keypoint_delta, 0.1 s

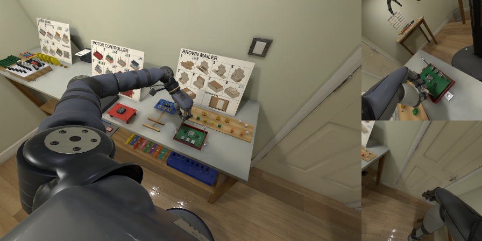R 545 291 -116, 0 100 0, 62 0 78, 96, tips 15 -12 123, 21 106 124, 4 106 125, -13 107 122, -28 104 102. L 12 530 459, 5 100 -4, -76 7 65, 3, tips 16 -38 124, 24 -57 125, 7 -55 125, -10 -42 56, -22 -42 51. Base. Head 38 50. Camera 622, 0 77 64, 100 0 0

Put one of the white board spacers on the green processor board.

R500500500 L500521500504500497497501503t501490496i499506498m500505498r499500501l501501501 B500500500 E499500
